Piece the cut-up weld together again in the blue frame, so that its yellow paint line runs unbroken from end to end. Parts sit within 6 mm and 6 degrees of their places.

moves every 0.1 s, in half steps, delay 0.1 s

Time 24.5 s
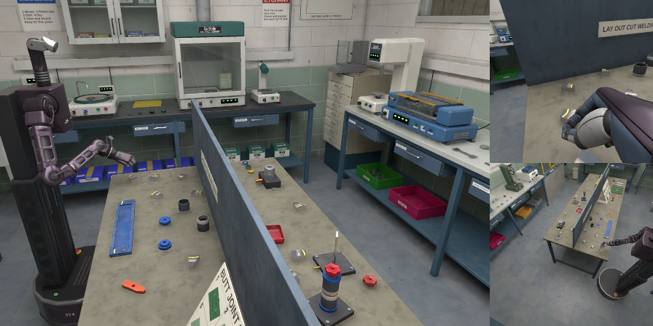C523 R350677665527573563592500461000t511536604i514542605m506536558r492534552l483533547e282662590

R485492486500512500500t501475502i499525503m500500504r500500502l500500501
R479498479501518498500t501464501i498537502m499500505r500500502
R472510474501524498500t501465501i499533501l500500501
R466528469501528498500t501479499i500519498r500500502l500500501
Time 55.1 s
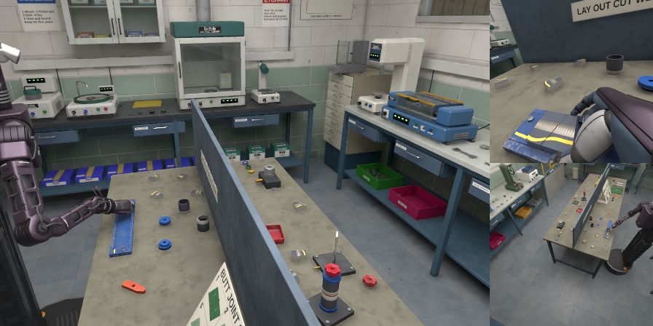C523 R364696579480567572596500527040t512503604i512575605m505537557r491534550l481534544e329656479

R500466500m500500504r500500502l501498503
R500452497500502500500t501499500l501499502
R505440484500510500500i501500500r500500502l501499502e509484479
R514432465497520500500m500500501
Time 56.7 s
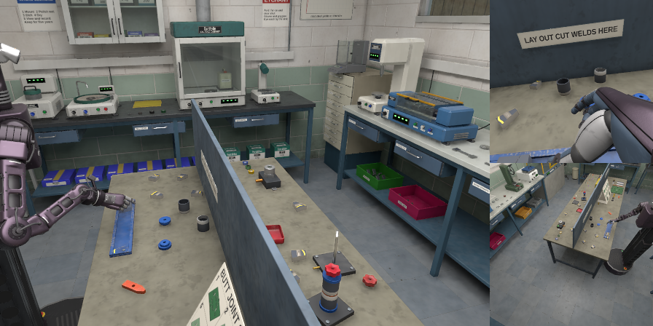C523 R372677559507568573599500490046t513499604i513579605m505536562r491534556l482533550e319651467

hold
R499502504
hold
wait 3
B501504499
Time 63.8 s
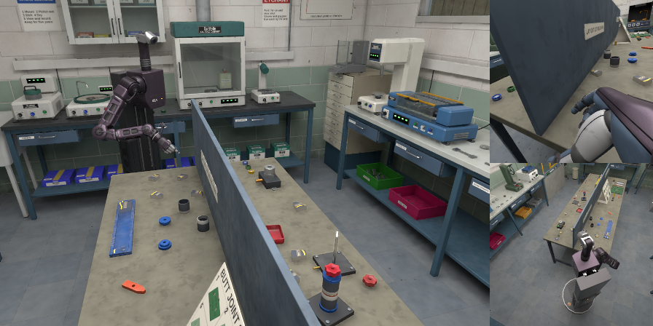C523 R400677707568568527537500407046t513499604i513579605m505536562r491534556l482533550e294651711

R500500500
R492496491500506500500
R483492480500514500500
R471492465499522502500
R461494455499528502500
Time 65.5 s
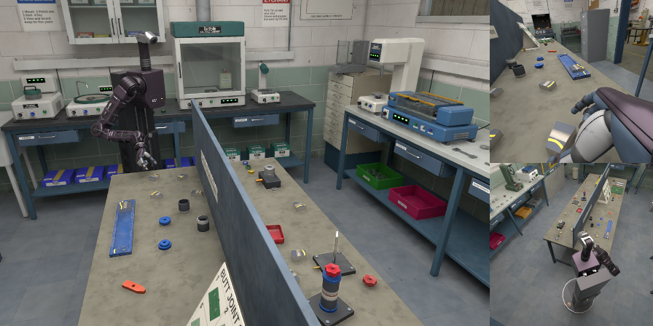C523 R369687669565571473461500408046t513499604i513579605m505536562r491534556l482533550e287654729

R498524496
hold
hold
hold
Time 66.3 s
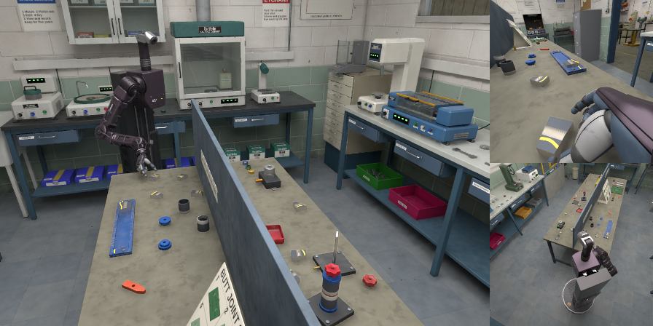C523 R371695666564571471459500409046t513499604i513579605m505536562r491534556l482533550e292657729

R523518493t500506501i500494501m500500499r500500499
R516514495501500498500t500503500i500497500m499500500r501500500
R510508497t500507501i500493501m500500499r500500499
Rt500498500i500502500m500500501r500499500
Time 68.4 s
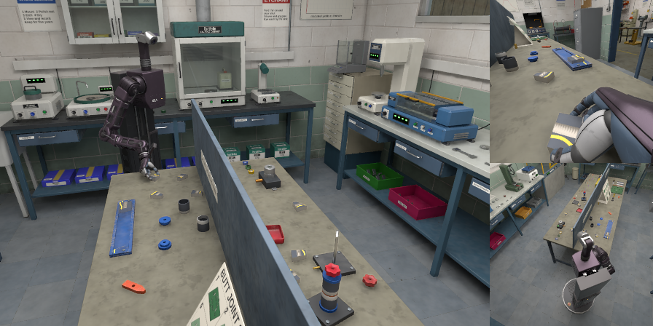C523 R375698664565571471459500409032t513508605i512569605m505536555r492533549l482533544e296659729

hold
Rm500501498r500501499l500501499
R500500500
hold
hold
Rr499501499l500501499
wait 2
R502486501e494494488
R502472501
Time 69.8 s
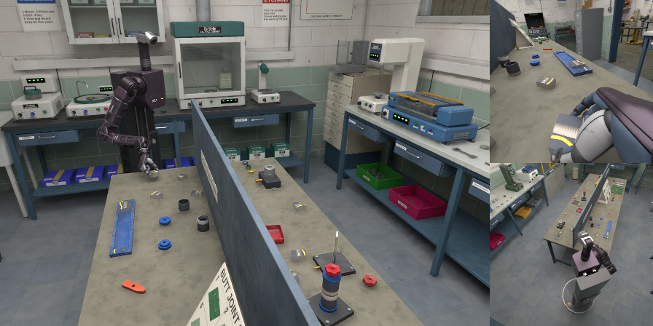C523 R375688664565571474462501407032t512508605i512569605m505537553r491535547l482535543e292655723

R513446502500466500500e460444437
R515460504500464500500e465442441
R515472504500464500500e473446447
R515478504500464500500e477444447
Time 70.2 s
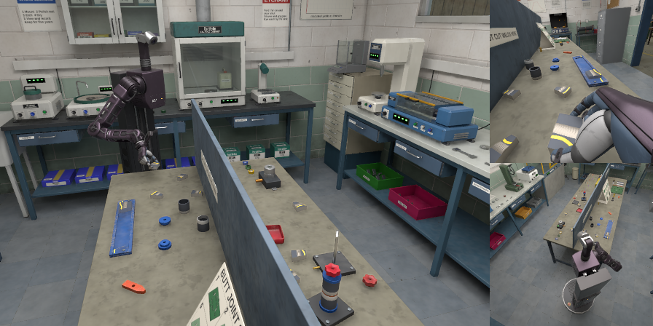C523 R378679665569571489484500401032t512508605i512569605m505537553r491535547l482535543e285645711

R515484504500464500500e481444448
R516490502500466500500e487446450
R513496502500470500500e493450457
R512498501500474500500
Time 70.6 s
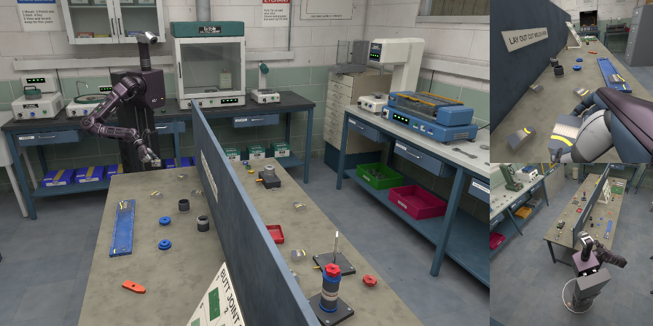C523 R380676666570571506509500400032t512508605i512569605m505537553r491535547l482535543e283634702

R509502502500478500500
R506504502500484500500
R503504502
hold
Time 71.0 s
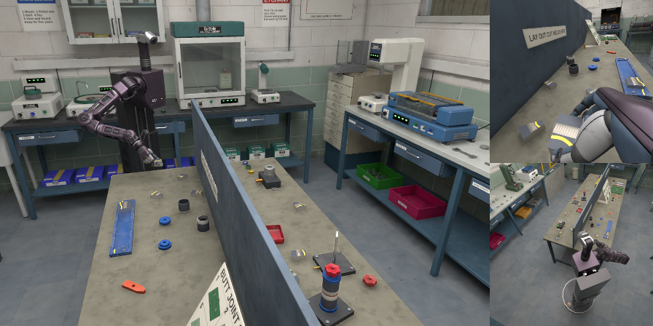C523 R382677666568571516522500403032t512508605i512569605m505537553r491535547l482535543e283630697

hold
hold
B499498501
B496493505
B492486510
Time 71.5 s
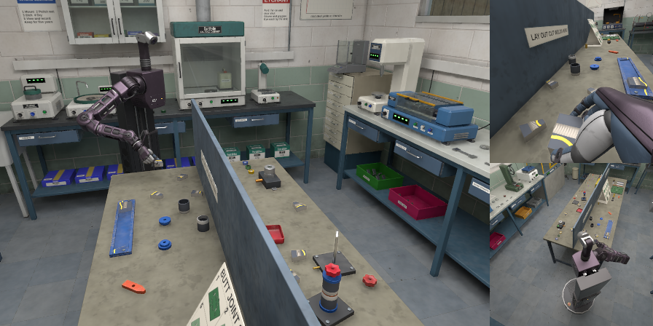C523 R382677666568571516523500403032t512508605i512569605m505537553r491535547l482535543e283630697

B487478516
B483472521
B480465526
B477459530
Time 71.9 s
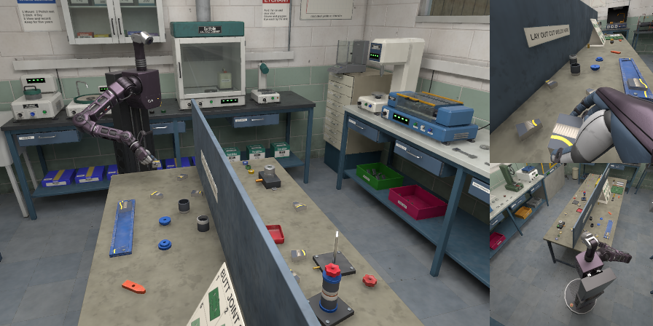C523 R378677663567571520528501404032t512508605i512569605m505537553r491535547l482535543e276630687

B474453534
B472449537
B470445539
B468441542
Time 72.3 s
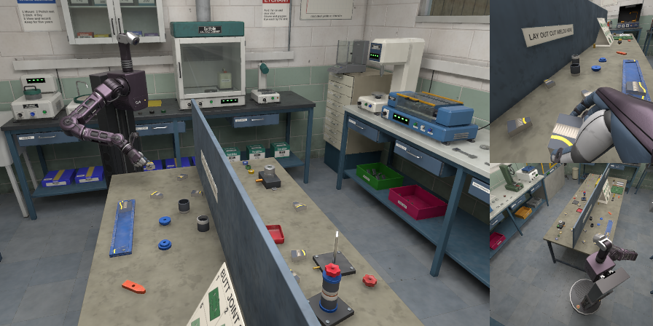C523 R370677656565571527537501407032t512508605i512569605m505537553r491535547l482535543e266630669

B467440544
B467439545
B467439544
B467440543
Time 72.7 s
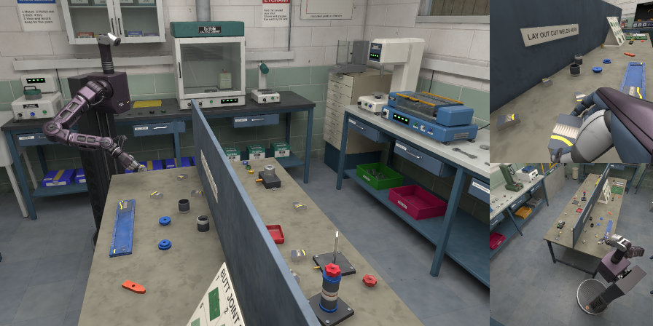C523 R361677647561571535549500413032t512508605i512569605m505537553r491535547l482535543e257630645

B468442542
B470446540
B473450536
B474453534
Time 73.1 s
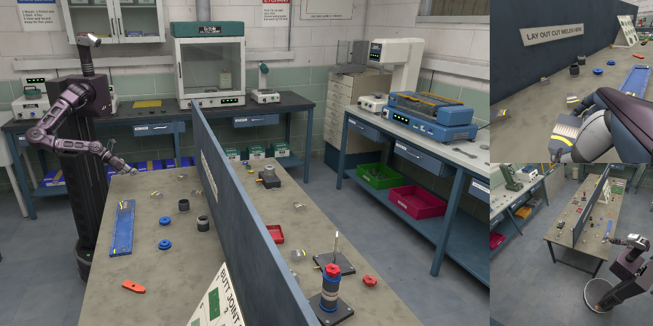C523 R354677637556571542560500420032t512508605i512569605m505537553r491535547l482535543e251630623

B477460529
B480466525
B484472521
B488479516
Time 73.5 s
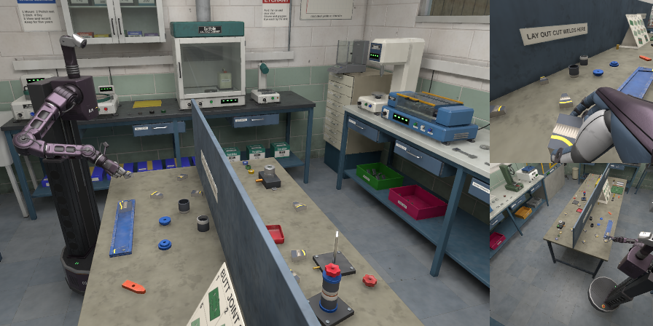C523 R350677629552571547566500425032t512508605i512569605m505537553r491535547l482535543e249630608

B492487510
B496494504
B498496503
B498493505
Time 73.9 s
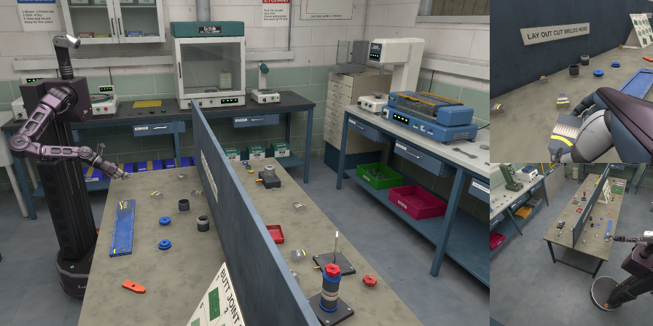C523 R350677627551571548568500427032t512508605i512569605m505537553r491535547l482535543e249630604

B495486509
B492479513
B489473517
B487467521
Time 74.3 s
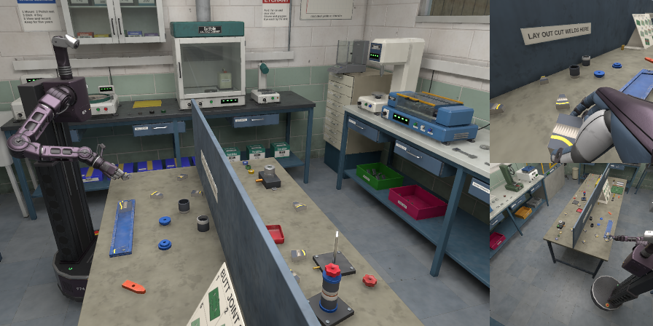C523 R350677624550571550570500429032t512508605i512569605m505537553r491535547l482535543e249630596

B486463525
B484458528
B482453531
B481450533
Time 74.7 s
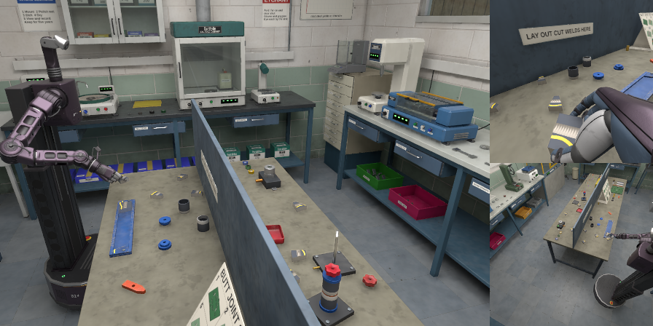C523 R349677615546571553576500435032t512508605i512569605m505537553r491535547l482535543e251630579

B480446536
B479443537
B479442538
B478439540
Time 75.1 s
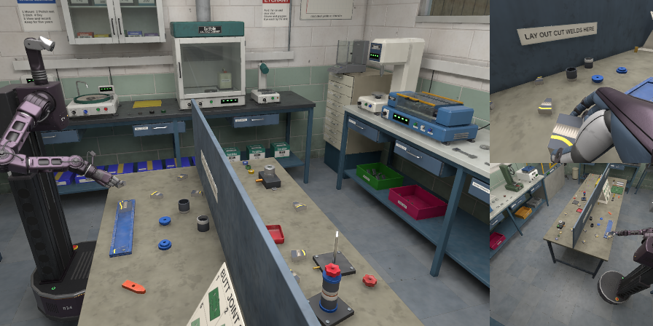C523 R349677602540571558582501443032t512508605i512569605m505537553r491535547l482535543e257630556

B478438541
B478439540
B478440539
B478441538
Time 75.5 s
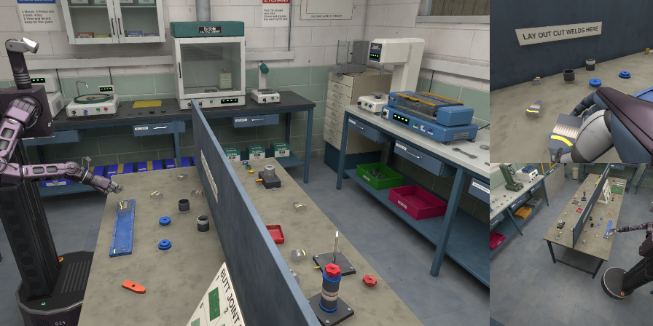C523 R352677589532571562588501453032t512508605i512569605m505537553r491535547l482535543e265630531

B480444537
B480446536
B482451533
B483455530
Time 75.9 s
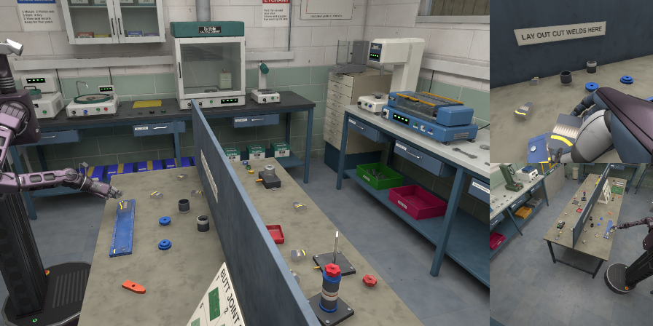C523 R355677577525571566593501463032t512508605i512569605m505537553r491535547l482535543e275630511

B484459527
B486463524
B488468520
B490475516
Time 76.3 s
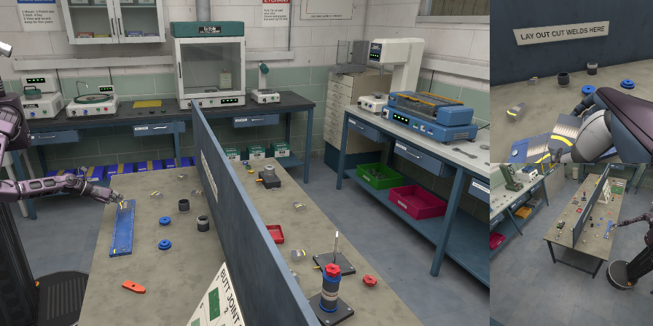C523 R359677569520571567596500471032t512508605i512569605m505537553r491535547l482535543e283630497

B492481513
B495487509
B498493505
hold
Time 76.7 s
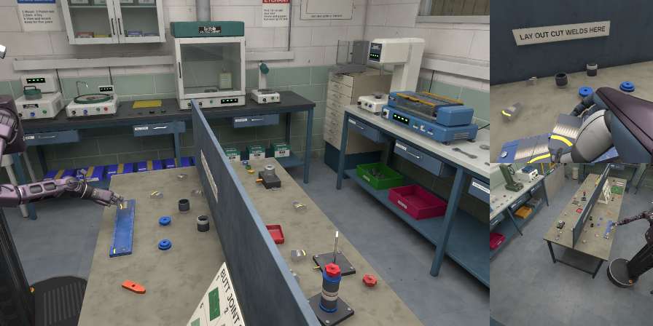C523 R360677565518571568597500474032t512508605i512569605m505537553r491535547l482535543e287630492

hold
hold
hold
hold
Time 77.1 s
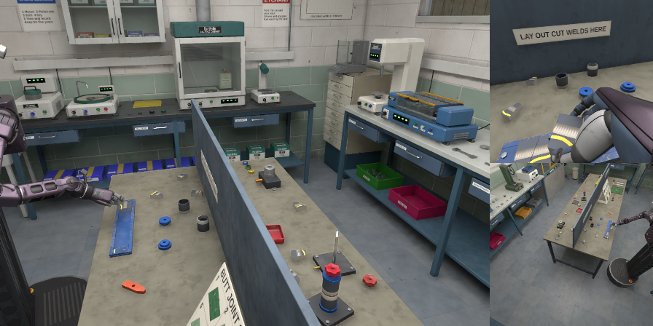C523 R360677566518571568597500474032t512508605i512569605m505537553r491535547l482535543e287630492

hold
hold
hold
R502494504500494500500
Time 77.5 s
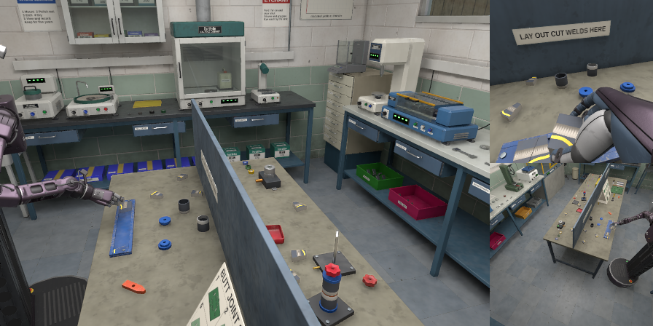C523 R360677565518571568597500474032t512508605i512569605m505537553r491535547l482535543e287630492

R505490506502488501500
R508492509500480503500
R512496511500474503500
R513502512501470506500
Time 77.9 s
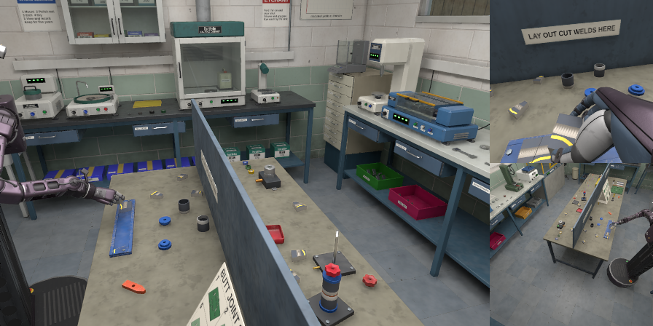C523 R362676567508571570599502487032t512508605i512569605m505537553r491535547l482535543e294622491

R514506515501468506500
R513510512502472504500
R509512512500474503500
R507512508500478503500
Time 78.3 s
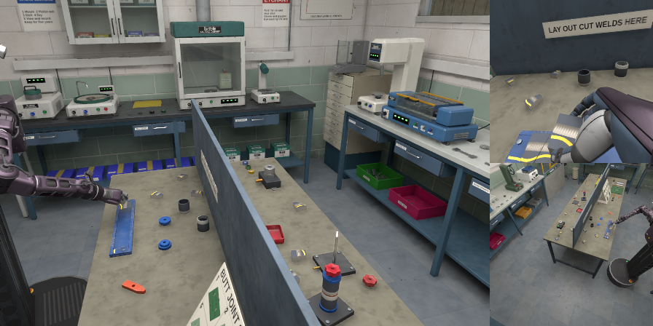C523 R364679569491570571600505507032t512508605i512569605m505537553r491535547l482535543e306613494

R507512508500482503500
R506516505499486502500
R505518504499488502500
R502520504499488502500
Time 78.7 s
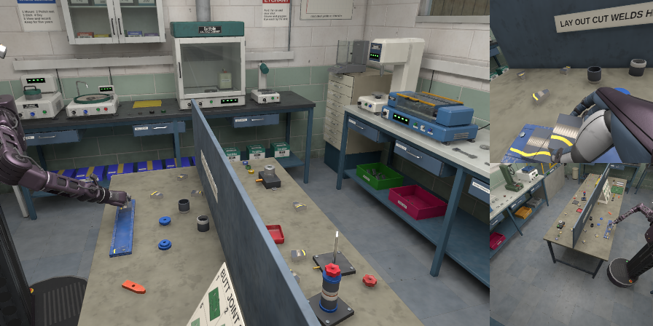C523 R365682570483570569598507518032t512508605i512569605m505537553r491535547l482535543e314609498

R502524504499488502500
R501534506499488502500
R501538506
R499532504
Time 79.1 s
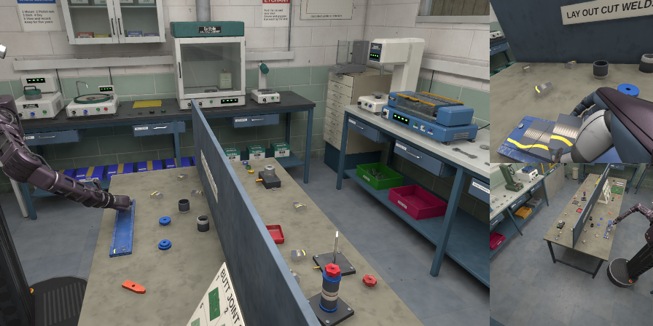C523 R366688571477570568596508525032t512508605i512569605m505537553r491535547l482535543e319611503

R497524500
R497512500
R497506500
hold
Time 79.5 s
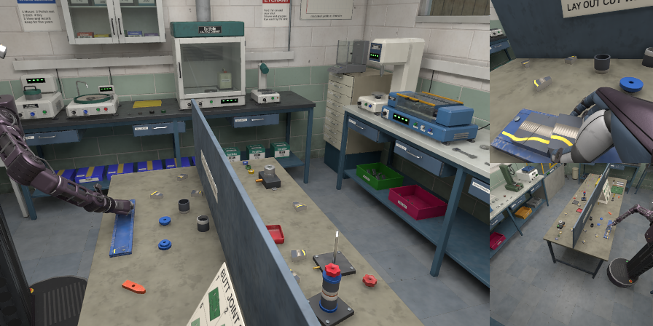C523 R366692571477570568596508525032t512508605i512569605m505537553r491535547l482535543e319613504

hold
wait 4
R496496502500498500500
hold
hold
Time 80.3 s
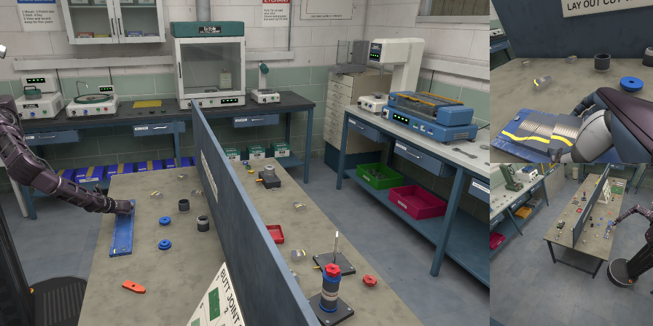C523 R366692571476570567596508526032t512508605i512569605m505537553r491535547l482535543e319613504

hold
R499500502
R498504503500502500500
R498508503
R498508503
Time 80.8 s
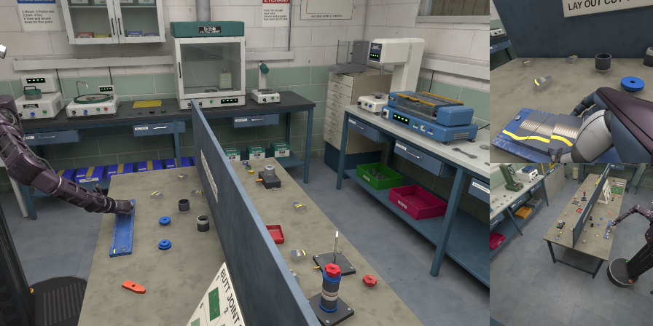C523 R366693571477570568596508525032t512508605i512569605m505537553r491535547l482535543e319614504

R499506504
hold
R500500503501500496500
R498500503503500490500
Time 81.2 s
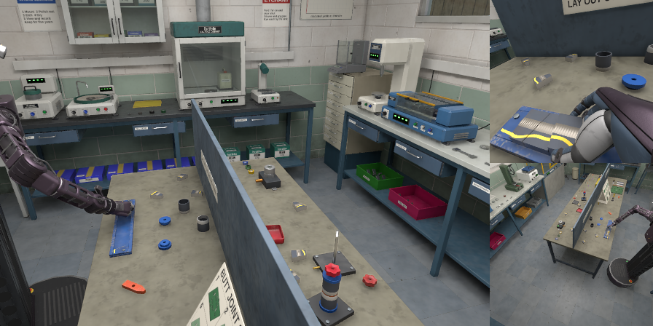C523 R366694572477570568596508525032t512508605i512569605m505537553r491535547l482535543e319615505

R493502502504500488500
R493502502502500491500
R496502502502500494500
R498504503
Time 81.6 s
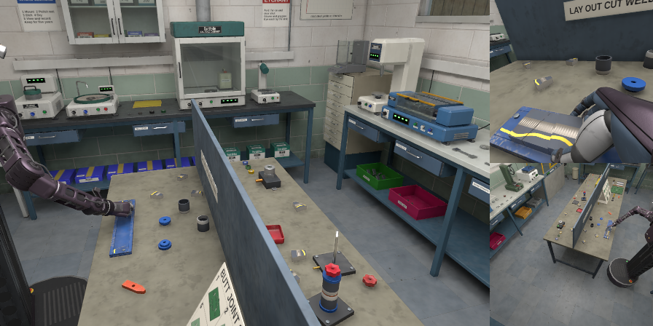C523 R365695572481570569597501525032t512508605i512568605m505537553r491535547l482535543e316619504

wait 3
R497500500t501513499i502488499r500501500
Rt500502500i500498500r500501500
R499500502t500498500i500502500r500499500
R499500502t500496500i500503500r500499500
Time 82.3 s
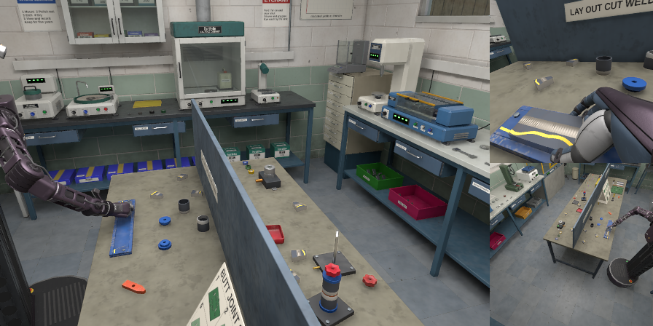C523 R365696572482570569597500525035t512506605i512570605m505537553r491535547l482535543e316619504

Rt500496500i500504500
hold
Rt500499500i500503500m500499503r500500502l500499501
Rm500500505r500499503l500499503
R499494502t500496500i500505500m500500505r500501504l501498504
R499482502m500500505r500499505l500499504
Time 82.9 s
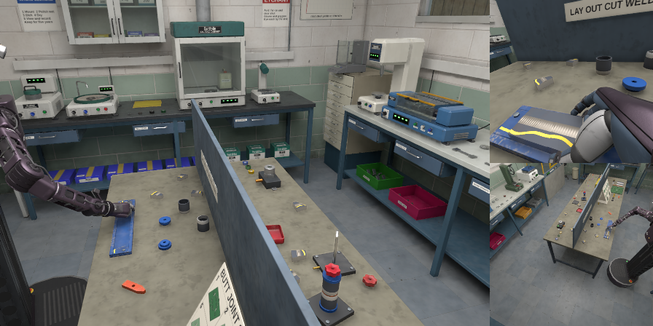C523 R365696572482570569597500525040t512503605i512575605m505537556r492534549l482534545e316619504

R501470506500502500500t500497500m500500504
R506458515500508500500m500500504r500499504l500500503
R512454527500514500500r500500502l500500501
R517460538500520500500l501500501
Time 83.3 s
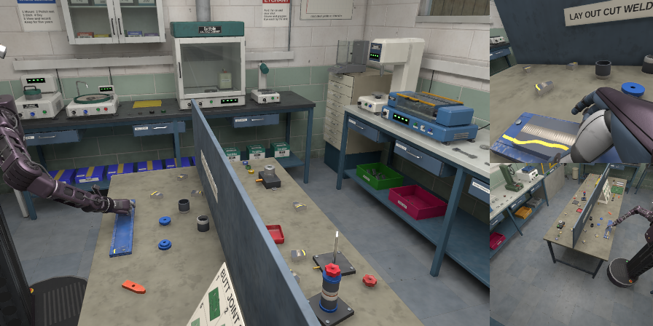C523 R367689574484570570598500522046t512499605i512579605m505537561r492533554l482533549e315617501

R520472543500522500500l501500501
R525480544500526500500i501500500
R534482551501532498500l500500501
R539488557501538498500e471600558
